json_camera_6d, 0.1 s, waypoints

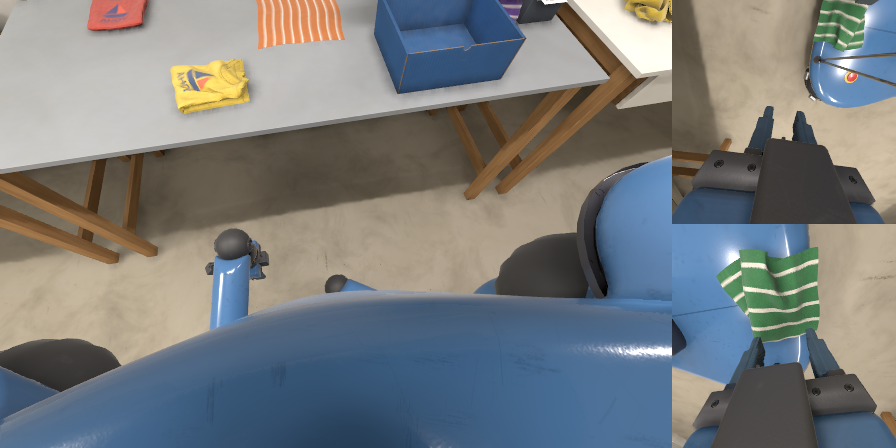R 10 305 985, 3 53 85, -20 -83 53, 60. L -227 136 807, 0 40 92, 17 90 -40, 30. Base. Camera 1369, 0 -40 -92
{"right": {"position": [0.010, 0.305, 0.985], "rotation": [-0.980, 0.181, -0.084, -0.198, -0.827, 0.527], "gripper": 0.060}, "left": {"position": [-0.227, 0.136, 0.807], "rotation": [0.986, -0.152, 0.066, 0.165, 0.904, -0.395], "gripper": 0.030}, "base": [0.000, 0.000, 0.000]}

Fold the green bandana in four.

{"right": {"position": [0.012, 0.329, 0.973], "rotation": [-0.980, 0.182, -0.081, -0.194, -0.782, 0.593], "gripper": 0.061}, "left": {"position": [-0.227, 0.136, 0.806], "rotation": [0.986, -0.152, 0.066, 0.165, 0.904, -0.395], "gripper": 0.030}, "base": [0.001, 0.000, 0.000]}
